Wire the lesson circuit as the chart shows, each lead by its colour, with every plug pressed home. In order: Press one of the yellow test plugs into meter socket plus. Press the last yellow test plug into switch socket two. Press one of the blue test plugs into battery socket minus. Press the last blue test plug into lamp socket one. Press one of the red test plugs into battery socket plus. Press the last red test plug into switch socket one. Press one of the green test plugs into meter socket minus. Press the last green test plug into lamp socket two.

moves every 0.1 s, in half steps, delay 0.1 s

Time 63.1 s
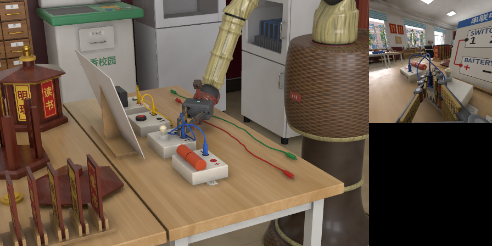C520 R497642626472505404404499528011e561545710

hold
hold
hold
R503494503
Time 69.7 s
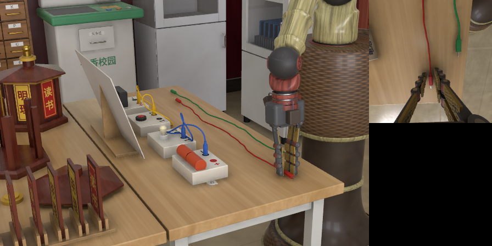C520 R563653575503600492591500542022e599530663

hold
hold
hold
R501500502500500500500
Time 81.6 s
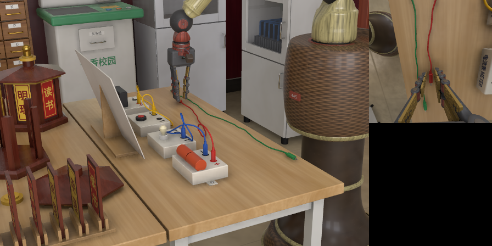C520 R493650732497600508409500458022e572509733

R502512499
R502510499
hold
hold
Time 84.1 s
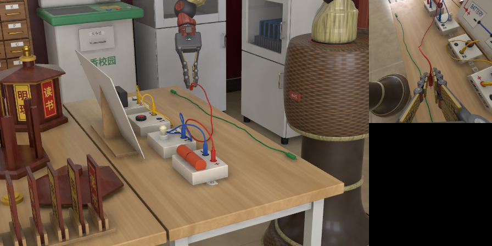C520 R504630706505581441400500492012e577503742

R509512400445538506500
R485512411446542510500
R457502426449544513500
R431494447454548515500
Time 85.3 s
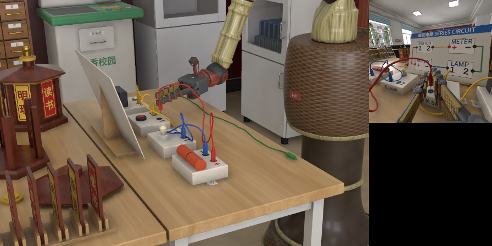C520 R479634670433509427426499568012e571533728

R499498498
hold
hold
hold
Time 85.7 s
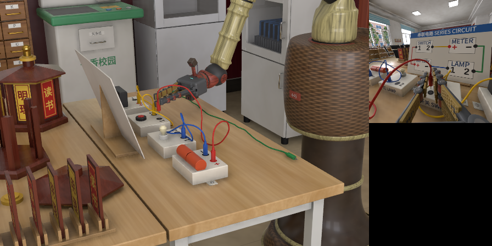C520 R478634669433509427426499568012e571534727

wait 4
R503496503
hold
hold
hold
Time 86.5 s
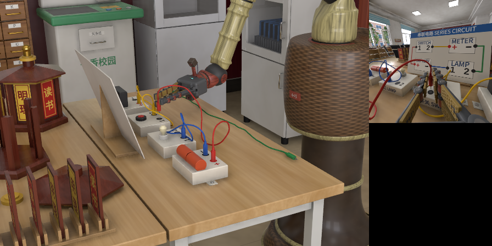C520 R478634669433509427426499568012e571534728

R502504499
R501510497498500501500e482514492
R502510499
R502508499
R503508501
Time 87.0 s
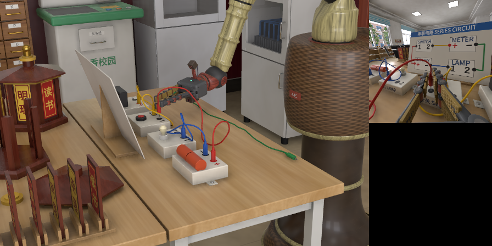C520 R478636668433509427426500568012e569535727

R503506501
R503506501
R503508501
hold
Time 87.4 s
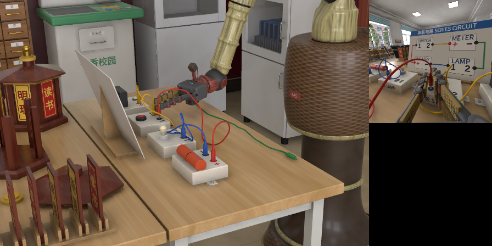C520 R478638668433508427426500568012e568537727

hold
R503500501
hold
hold
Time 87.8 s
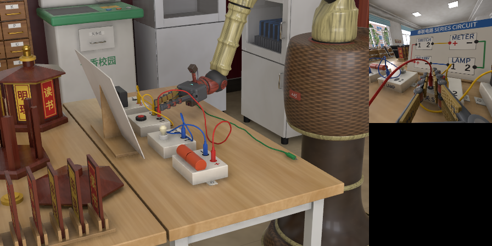C520 R478639668433508427426500568012e568538727

R503502501
R503506501
R503510501502502499500
R503512501
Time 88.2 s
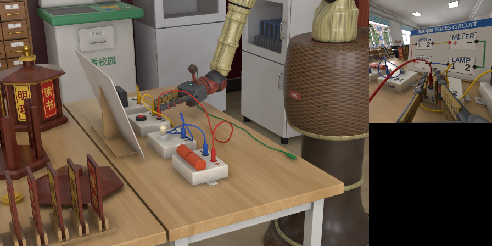C520 R478639668433508427426500568012e567539727

R503514501
R500518500
R500520500
R503520501503500497500
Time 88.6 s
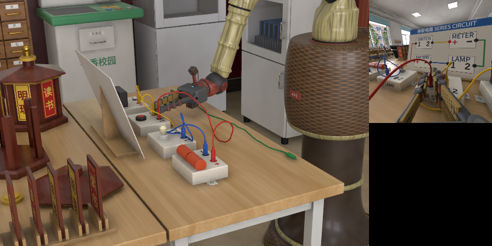C520 R478641668432508427427499568012e567540726

R503520501
Re447488490
R503520501
hold
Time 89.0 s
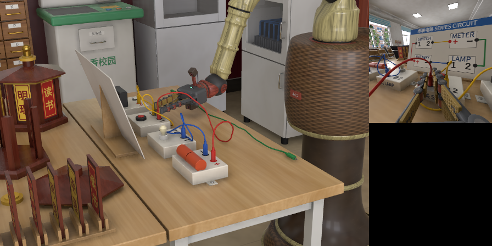C520 R478641668432507427426499568012e566542726

hold
R503506501501500497510
R503498501500500500500
hold
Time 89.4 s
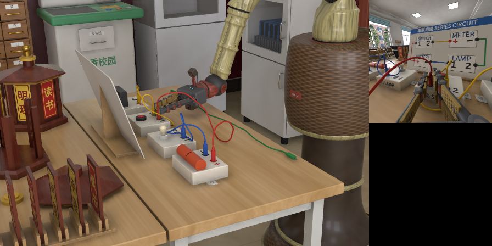C520 R478642668433507426426499567011e566542726

R500496500
hold
hold
hold
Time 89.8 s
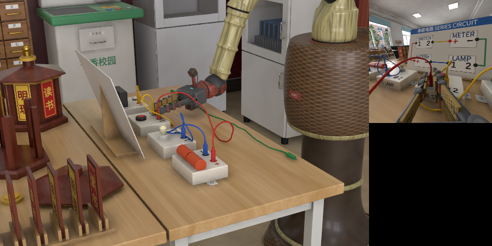C520 R478642668433507426426499567011e566542726

hold
R503496501
R506494504
R517490517
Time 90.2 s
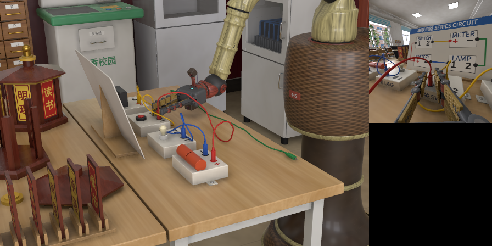C520 R477642668433507426426499568022e566541726

R532480533
R550464552508496499500
R561446565520488497500
R559422559531480497500
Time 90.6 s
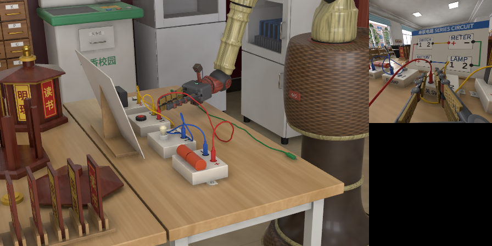C520 R484638674433509426426498567022e570535731

R552406547541476495500
R548396542547472495500
R549394545551468493500
R531418570553468493500
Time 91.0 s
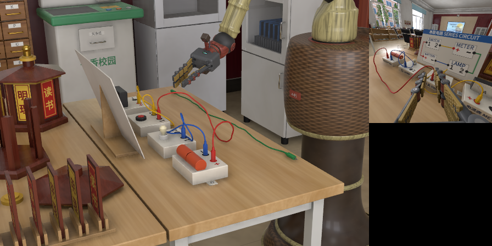C520 R496620686446532422416484552022e584506739

R503454597555468492500
R477488620555468492500
R464506629553468493500
R462512630553470493500
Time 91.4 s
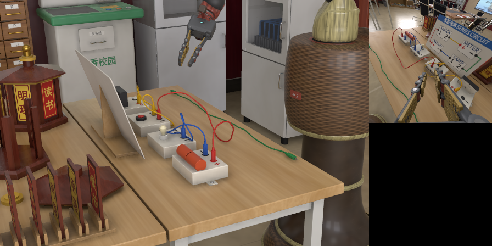C520 R498609704465564431406474523022e589485744

R464514629555470492500
R463526623555470494500
R462544615555470494500
R465568599555472494500
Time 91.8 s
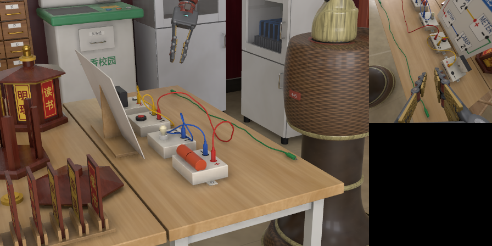C520 R490614732483587455403476491022e578483749

R466586584555472494500
R471592565554472495500
R477586547548474497500
R488572526536480499500
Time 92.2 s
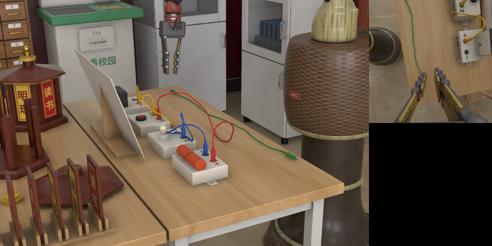C520 R483631751495599488407491464022e563491748

R497560510525488499500
R501544502515494501500
R502530499
R502512499
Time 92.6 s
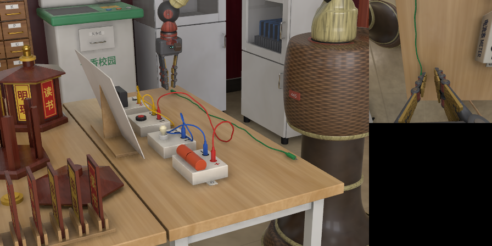C520 R481645754497600507411501453022e556500744

R502502499
hold
hold
hold
hold
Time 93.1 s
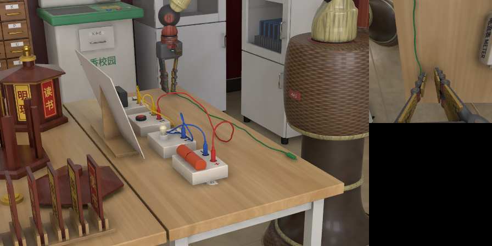C520 R481647754496600508412500453022e555501744

R515496518
R530496534
R531496535
R524494523
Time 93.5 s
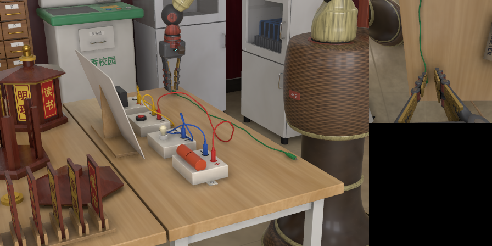C520 R485647759496600507412500453022e557500746

R513496512
hold
hold
hold
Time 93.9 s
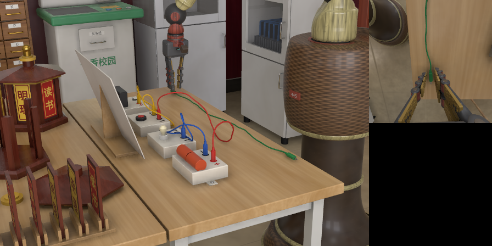C520 R487647761496600507412500453022e558499748

hold
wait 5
R502506499501498502500
R502516499
R504520500
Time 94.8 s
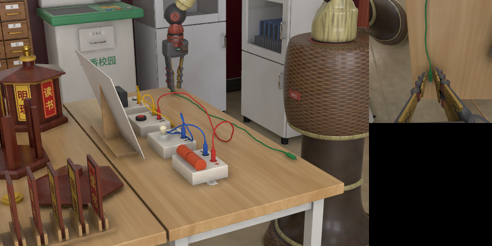C520 R486648761496600508412500453022e558500748

R503516501
R502512499
R502508499
hold
